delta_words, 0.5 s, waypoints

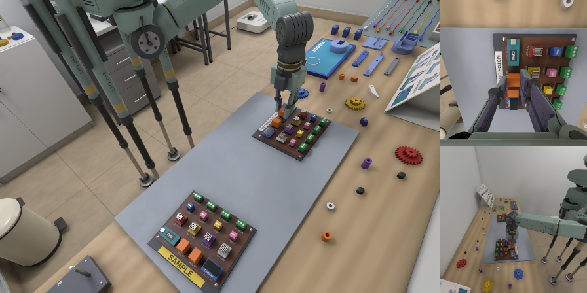R 151 503 582, 0 100 0, 76 0 -65, 24. Base. Camera 570, -8 75 66, 99 10 0

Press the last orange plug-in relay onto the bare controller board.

R left 2 down 20 tipaway 0 close 10 B500500500
